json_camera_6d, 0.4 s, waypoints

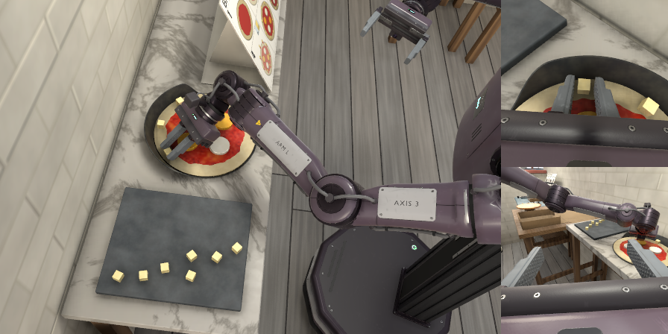R 318 -286 1029, -58 70 -42, -80 -58 15, 110. L -191 -41 1042, -72 64 26, -52 -75 41, 25. Base. Camera 905, 9 -52 -85
{"right": {"position": [0.318, -0.286, 1.029], "rotation": [0.134, -0.423, -0.896, -0.803, -0.576, 0.152], "gripper": 0.110}, "left": {"position": [-0.191, -0.041, 1.042], "rotation": [-0.459, -0.158, -0.874, -0.521, -0.750, 0.409], "gripper": 0.025}, "base": [0.000, 0.000, 0.000]}

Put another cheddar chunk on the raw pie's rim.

{"right": {"position": [0.318, -0.286, 1.029], "rotation": [0.135, -0.421, -0.897, -0.803, -0.576, 0.150], "gripper": 0.110}, "left": {"position": [-0.186, -0.051, 1.012], "rotation": [-0.463, -0.163, -0.871, -0.513, -0.753, 0.413], "gripper": 0.032}, "base": [0.000, 0.000, 0.000]}
